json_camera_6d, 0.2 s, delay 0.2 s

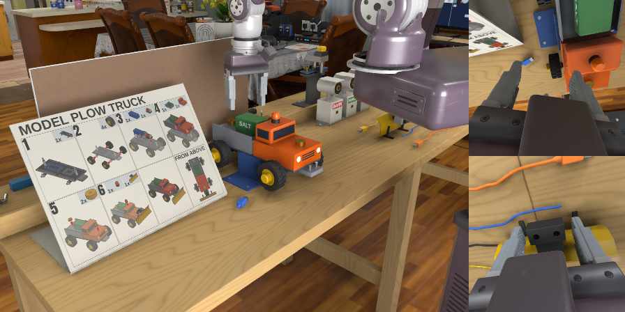R 566 -128 1420, 1 91 41, -74 29 -61, 69. L 29 -133 1047, 1 91 41, 92 -16 34, 70. Base. Camera 1329, -2 -91 -40
{"right": {"position": [0.566, -0.128, 1.420], "rotation": [0.676, 0.291, -0.677, -0.737, 0.285, -0.613], "gripper": 0.069}, "left": {"position": [0.029, -0.133, 1.047], "rotation": [-0.380, -0.375, 0.846, 0.925, -0.160, 0.345], "gripper": 0.070}, "base": [0.000, 0.000, 0.000]}

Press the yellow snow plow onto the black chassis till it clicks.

{"right": {"position": [0.565, -0.128, 1.420], "rotation": [0.676, 0.294, -0.676, -0.737, 0.287, -0.612], "gripper": 0.069}, "left": {"position": [0.029, -0.132, 1.047], "rotation": [-0.380, -0.375, 0.846, 0.925, -0.161, 0.345], "gripper": 0.070}, "base": [0.000, 0.000, 0.000]}
